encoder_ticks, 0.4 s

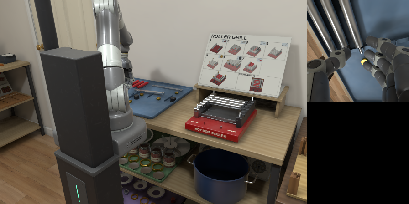R joints -45 30 -9 94 -7 75 25, 468 365 91, -17 5 -98, 94 -29 -18, 26, tips 0 -26 176, 30 24 178, 0 24 178, -30 24 178. Torso joints 696. Base. Camera -592 -725 620, 72 58 -39, 61 -79 -5
1540,2389,1944,3117,1970,2900,2338,26,0,-26,176,30,24,178,0,24,178,-30,24,178,696,0,0,2048

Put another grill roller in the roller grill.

1494,2455,1994,3017,1901,2917,2245,26,0,-26,176,30,24,178,0,24,178,-30,23,178,696,0,0,2048
